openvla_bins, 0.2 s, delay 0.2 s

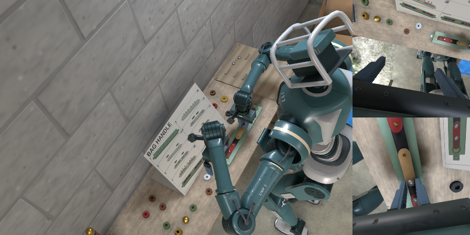R 325 35 1699, 18 56 81, -83 -35 43, 20. L 158 160 1334, 19 55 81, 53 -75 39, 110. Base. Camera 1493, -19 -55 -81

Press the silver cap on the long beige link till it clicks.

128 128 128 128 128 128 46 128 128 128 128 128 128 255 128 128 128
